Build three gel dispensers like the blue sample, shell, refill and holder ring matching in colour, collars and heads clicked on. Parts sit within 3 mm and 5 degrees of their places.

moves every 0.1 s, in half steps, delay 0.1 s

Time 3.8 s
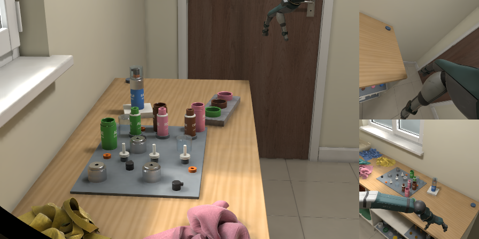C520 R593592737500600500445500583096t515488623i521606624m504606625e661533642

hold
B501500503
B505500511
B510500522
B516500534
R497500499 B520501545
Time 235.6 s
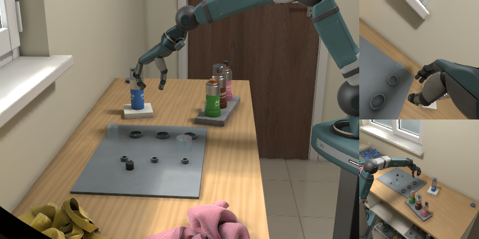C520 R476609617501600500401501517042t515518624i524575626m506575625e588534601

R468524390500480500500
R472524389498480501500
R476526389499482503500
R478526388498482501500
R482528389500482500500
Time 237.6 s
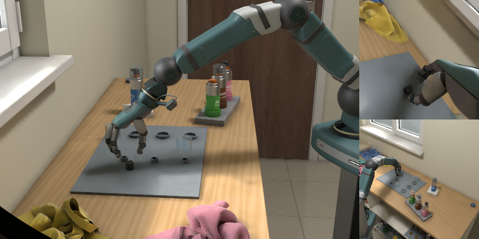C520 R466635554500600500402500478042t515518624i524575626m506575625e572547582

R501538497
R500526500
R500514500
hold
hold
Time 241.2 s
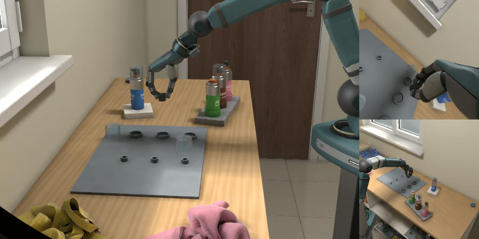C520 R489608612499600500401499516015t515530624i524560626m507559625e603528599

R570468591501520497500
R574468589502520499500
R578470585500522500500
R583472581499522498500
R586476576501522497500
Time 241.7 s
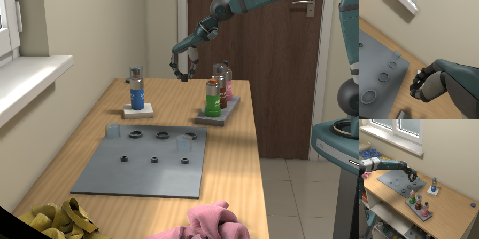C520 R507600633499600500406499534015t515530624i524560626m507559625e618524598

R583482570502520499500
R574492557502518499500
R561504545499516498500
R538516530499510498500
R520524518
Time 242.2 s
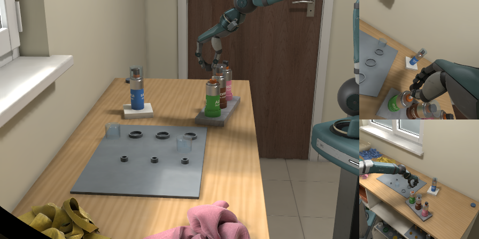C520 R525598646500600499413500549015t515530624i524560626m507559625e628524595

R507518508
R504508505
R501500504500500500500
hold
hold
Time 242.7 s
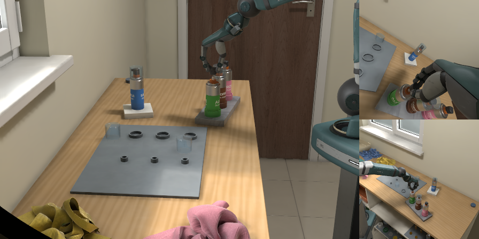C520 R527601648500600500413500549015t515530624i524560626m507559625e628524595

hold
R500502500
R500504500
R500506500
R500506500t502511497i499492497m499497499
R500506500
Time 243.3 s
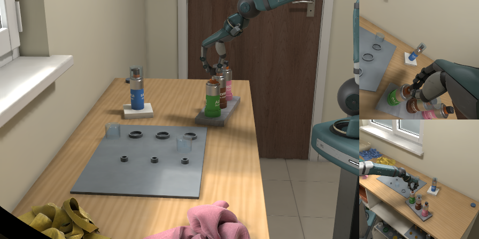C520 R527602648500600500413500549014t515530624i524560626m507559625e627524595

R500508500
R500512500
R500512500t502507498i499494498m500498500
R500512500
R500514500t502508498
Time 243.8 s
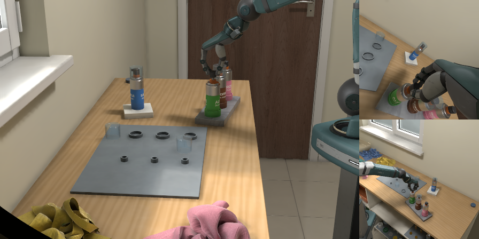C520 R527604648500600500413500549015t515529624i524559625m506559625e627524596

R500514500t502510498m500498499
Rt502511498i498494498
Ri498493498m500497499
hold
hold
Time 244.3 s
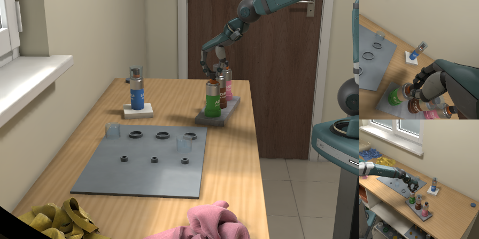C520 R527605648500600500413500549014t515530625i524559625m506559625e626524596

R500500500500500500500
hold
hold
hold
R500500500
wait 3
Rt501507498i499495498m500498499
Rt500502500i500498500m500499500
Rt500499500i500501500m500501500
Rt500497500i500504500m500504500
Rt500495500i500507500m500507500
Rt500488499i501515499m500515499
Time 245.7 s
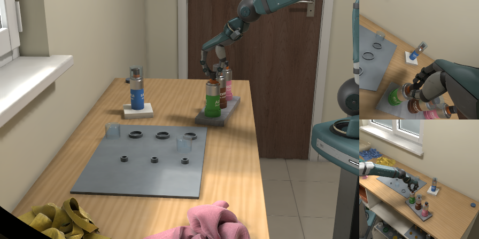C520 R527604648500600500413500549019t515527625i524562626m506561625e627524596

Rt500492500i500511500m500512500
Rt500496500m500507500
Ri499501500
hold
R500498500
R499492503
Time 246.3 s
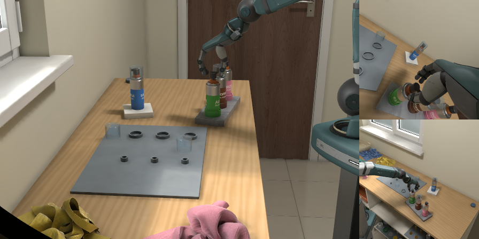C520 R527604648500600500413500549039t515519625i524574625m506574625e627524596

R499486503
R499478503
R500476500
R500484500
R500494500
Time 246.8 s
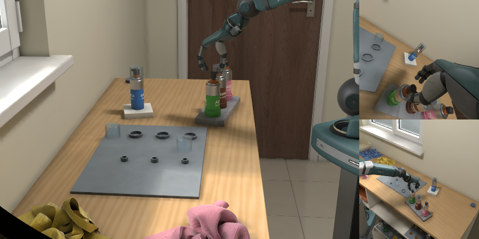C520 R526600648500600500413500549039t515519625i524574625m506574625e628524595

hold
hold
Rt500506500i500495500m500495500
hold
Rt500506500i500495500m500495500
Rt500506500i500495500m500495500
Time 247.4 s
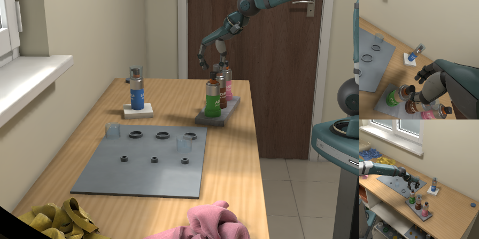C520 R526600648500600500413500549030t515524625i524570625m506570625e628524595

Rt500505500i500495500m500495500
Rt500505500i500495500m500495500
Rt500505500i500495500m500495500
Rt500505500i500495500m500495500
Rt500505500i500495500m500495500
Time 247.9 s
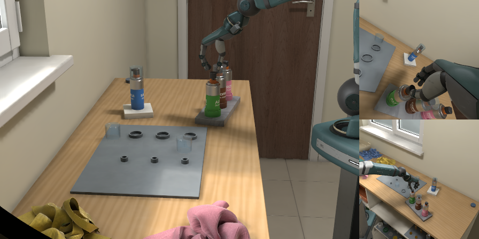C520 R526600648500600500413500549016t515531625i524562625m506562625e628524595

Rt500506500i500495500m500495500
Rt500506500i500495500m500495500
Rt500506500i500495500m500495500
Rt500506500i500494500m500495500
Ri500494500m500495500
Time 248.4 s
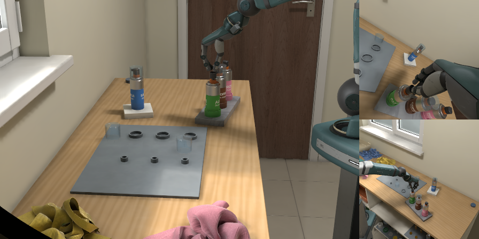C520 R526600648500600500413500549000t515540625i524555626m506555626e628524595

Rt500505498i499498499m500498499
R500504500t501510497i499496498m500496498
R500508500t501509497i499496498
R500512500t501504499i500499499m500498500
R500512500t501503499m500499500
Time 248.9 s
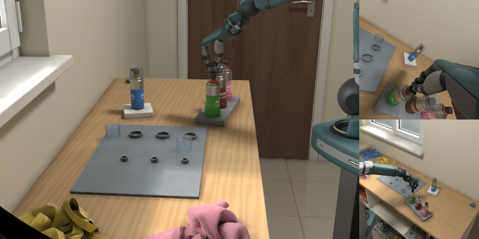C520 R526601648500600500413500549000t515543625i523550625m506551625e627524595

R500514500t501504498
R500518500t501507498i500499499m500498499
R500522500t501509497i500499499m500497499
R499526498t501510497i499498499m500497499
R498530501t502513496i499497498m500497498
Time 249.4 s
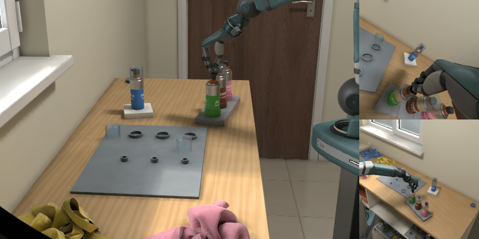C520 R527601648499600501413499549000t515542625i523549625m506550624e627524595

R498534501i499497498
R498502501
Ri499497498
Rt501508498i500500499m500499500
Rt501506498
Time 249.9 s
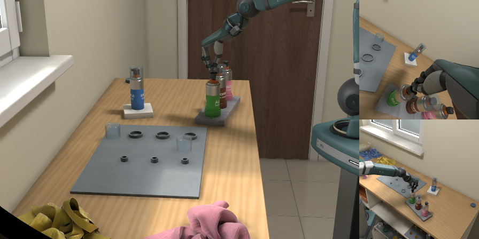C520 R526601648500600500413500549000t514543625i523549625m507551624e627524595

hold
Rt501505498
Rt501506497
R502510499t501507497
R500514500t501509497i499499499m499497499
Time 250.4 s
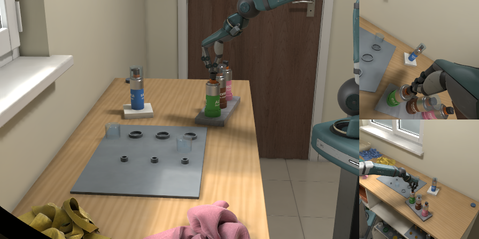C520 R526601648499600500413499549000t514542624i523549625m507551624e627524595

R500516500t502510497i499498499m499496499
R500520500t502511497
R500524500t502510497m500497499
R500526500t502509497i500499499m500498499
R500530500t502508497i500500499
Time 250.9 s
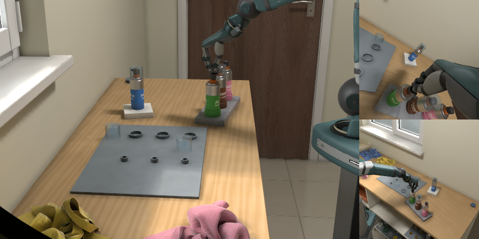C520 R526602648499600500413499549000t514542624i523548625m506550624e627524595

R501528502
R502532499t502508498i500499499
R500534500t502508498i499498499
hold
R498502501499500498500t502506498
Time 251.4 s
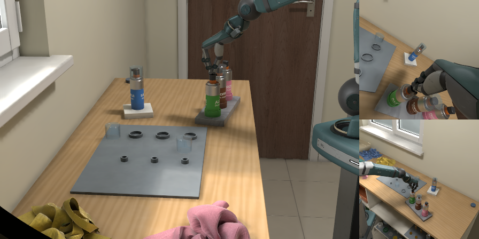C520 R526602648498600501413498549000t514545624i523549625m506551625e627524596

Ri500498499
hold
Ri500499499
hold
Rt501507498m500498499
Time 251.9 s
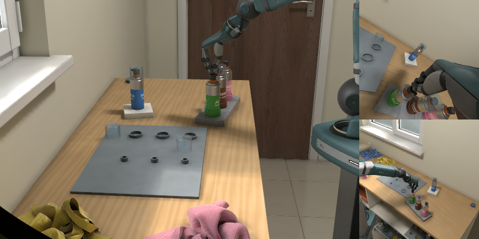C520 R526602648499600500413499549000t514543624i524549625m506551625e627524595

Rm500497499
Rt501503499i500501500m500499500
hold
Rt501505498
Rt501507497i500500499m500498498
Rm500497498
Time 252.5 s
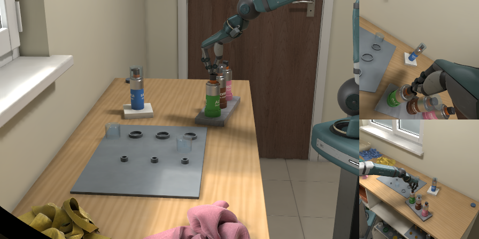C520 R526602648499600500413499549000t514543624i523549625m506551625e627524595

R500500500499500498500t501506498i501503501m500498499
R498490494499498498500t501495500i501510501m501508501
R490482485500496500500t501478502i502526503m501523502
R479484468500490500500t501473501i501531500m501529501
R466496451500486500500t500473500i500521499m499520500
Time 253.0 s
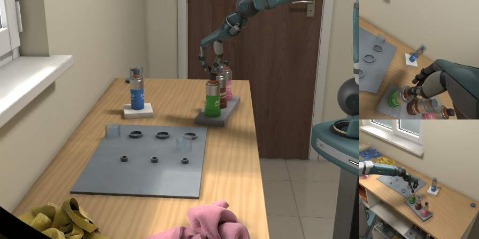C520 R524600645500600500411500546028t515527625i525570628m507570626e627524595

R455510434500480500500i498513498m499513499
R452518420500478500500i499505499
R452522411500476500500
R455524406500476500500
R457528405498478501500
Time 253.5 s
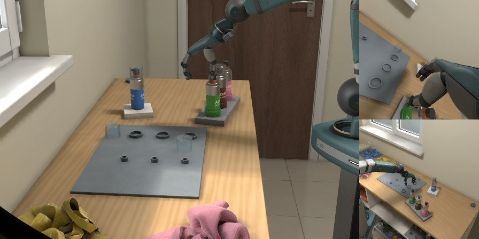C520 R513604626500600501404500529056t515511624i524583626m506583625e622524597

R462532403498478501500
R466534402498478501500
R470536400498478501500
R474538401498478501500
R479542403500478500500
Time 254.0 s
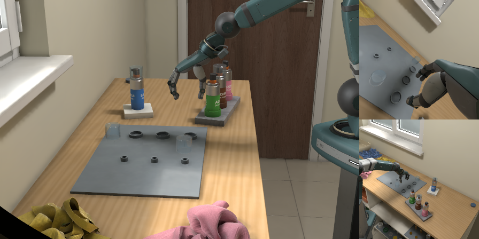C520 R505613603501600500400501510056t515511624i524583626m506583625e614525596

R483544408499480503500
R489548416499482503500
R493546432498486501500
R496544450500490500500
R497538471
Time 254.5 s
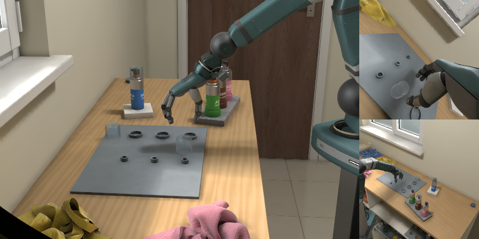C520 R502624585500600500400500495056t515511624i524583626m506583625e607527594

R501528487
R502514495
R501506497500500500500
hold
hold
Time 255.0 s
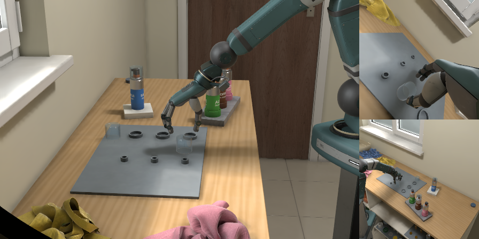C520 R502628584500600500400500494056t515511624i524583626m506583625e604527593

R501518497
R503538497
R503544497
R501536497500500500500
R502520499
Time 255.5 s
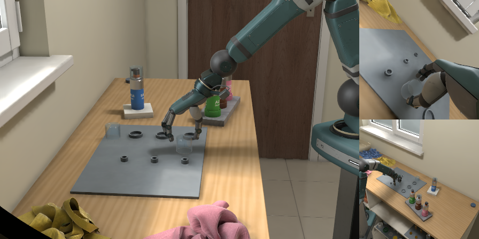C520 R503635583500600500400500494056t515511624i524583626m506583625e600528593

R500508500
hold
Rt500507500i500495500m500495500
hold
Ri500495500m500495500
Rt500504500i500494500m500495500
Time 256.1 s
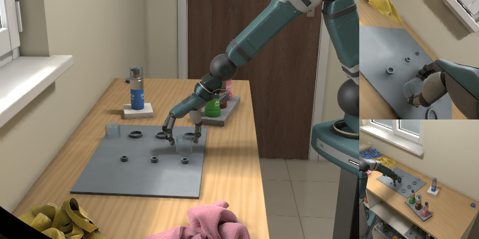C520 R503636583500600500400500494047t515517624i524578626m506579626e600529593

Rt500504500i500494500m500495500
Ri500494500m500495500
Rt500499500i500499500m500498500
Rt500505499i499497499m500498499
Rt501510498i499495498m500496498
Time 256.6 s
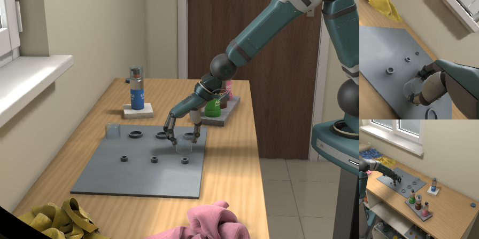C520 R502636583500600500400500494042t515517625i524574626m506574626e600529593

Rt501515497i499493498m500495498
R500496500
R501480502t501513498i499493499m500494499
R501458508500502500500
R503438529500506500500
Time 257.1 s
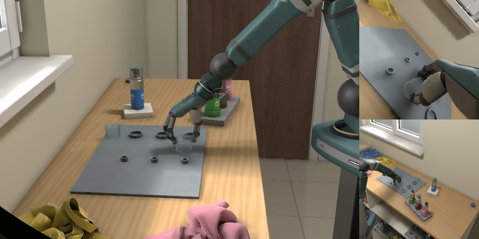C520 R503634583500600500400500494039t515519624i524574625m506574625e602528593

R505428552500512500500
R509426572500516500500
R512430581500518500500
R517434588500520500500
R520438591502520499500
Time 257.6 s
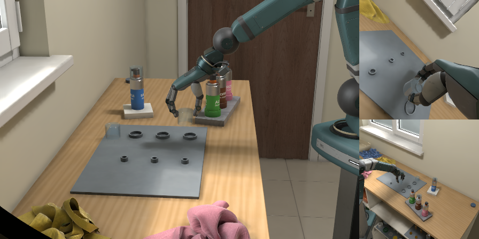C520 R505616598500600500400500507039t515519624i524573625m506574625e614525596

R524440594502520499500
R529442596502522499500
R533446596500524500500
R538448597500524500500
R542452597501524497500
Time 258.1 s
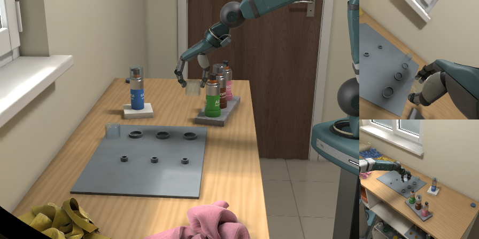C520 R511602620499600499403499526039t515519624i524573625m506574625e624524596

R546454596501524497500
R548462591502522499500
R550472584502522499500
R545486571502518499500
R537500556502516499500
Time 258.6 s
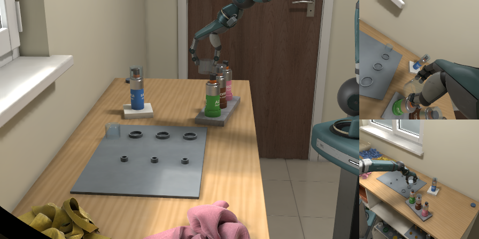C520 R523592642500600500410500544039t515519624i524573625m506574625e629524594

R523516536
R512524521
R506518509499502498500
hold
R501502502500500500500
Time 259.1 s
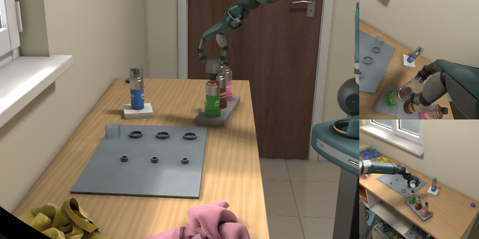C520 R527595648500600500413500549039t515519624i524573625m506574625e629524594

hold
hold
hold
R502502499
R502504499
R502506499
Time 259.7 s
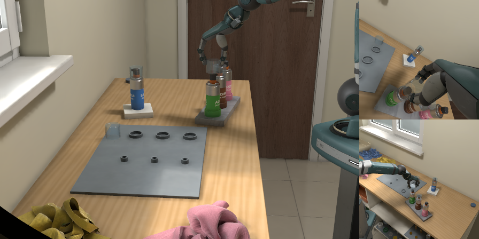C520 R527596648500600500413500549039t515519624i524573625m506574625e629524594

R502508499
R500510500
R500508500
R500510500
R500510500
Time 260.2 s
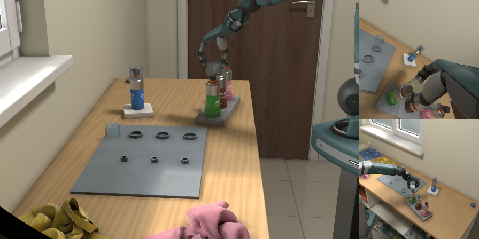C520 R527598648500600500413500549039t515519624i524573625m506574625e629524594

R500510500
R500510500
R500510500
R500510500
R500512500
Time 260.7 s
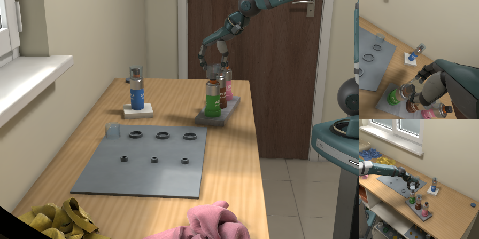C520 R527600648500600500413500549039t515519624i524573625m506574625e628524595

R500512500
R500510500
R500510500
R500510500
R500512500
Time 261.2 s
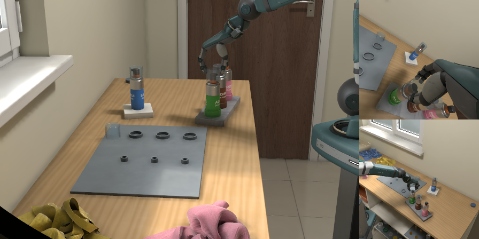C520 R527603648500600500413500549039t515519624i524573625m506574625e627524595

R500510500
R500510500
hold
hold
hold
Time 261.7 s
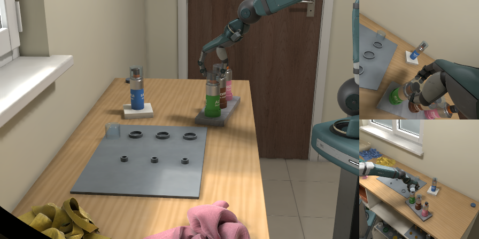C520 R527605648500600500413500549039t515519624i524573625m506574625e627524596

Rt500507499i500497500m500497499
Rt501500500i500499500m500499500
Rt500498500i500502500m500502500
Rt500496500i500504500m500504500
Ri500504500m500504500
Rt500497500m500503500
Ri500502500
Rt500499500m500501500
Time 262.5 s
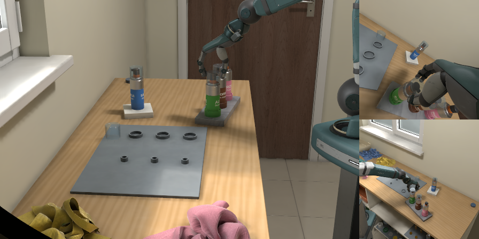C520 R527606648500600500413500549049t515514624i524578625m506579625e627524596

R500490500t500496500i500505500m500504500
R500470500i500504500
R496456500
R486452497500498500500
R464464495500494500500
R438480490500490500500
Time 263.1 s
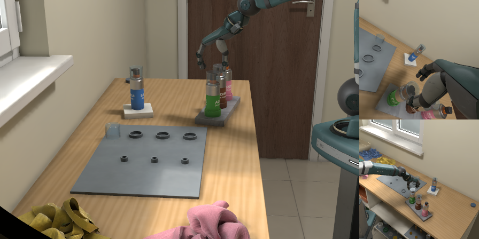C520 R525597647500600500412500548056t515511624i524582625m506582625e627524596

R416496483500488500500
R403508476500486500500
R396516470500486500500
R396524465501486502500
R399528462501486502500
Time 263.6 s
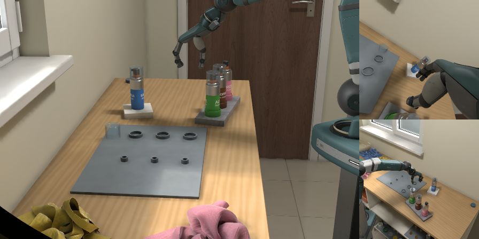C520 R503598643501600500408501538057t515511624i524582625m506583625e608526603

R402530457501486502500
R402532452501486502500
R405534449501486502500
R408536446499488503500
R412538444499488503500
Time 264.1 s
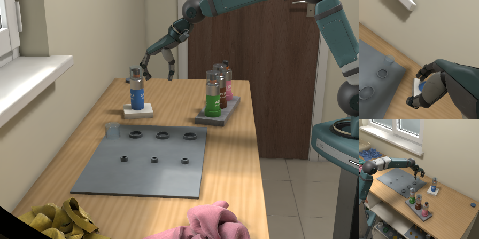C520 R478605632501600500403501526057t515511624i524582625m506583625e588535605

R413540442501488502500
R415542441501486502500
R420546439501488502500
R425548439501488502500
R435548444499490503500
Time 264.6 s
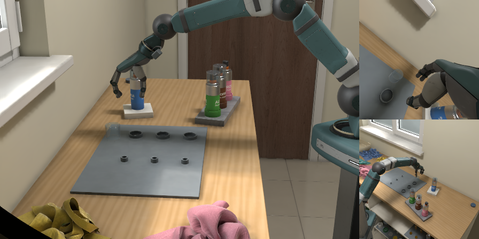C520 R457616618501600500401501515057t515511624i524582625m506583625e570547603

R447548452499492503500
R465544466
R482538481
R493526494500498500500
R499512498
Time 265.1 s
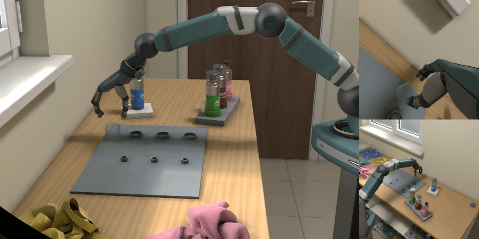C520 R447627609500600500401500510057t515511624i524582625m506583625e562556601

hold
hold
hold
R500520500
R500538500
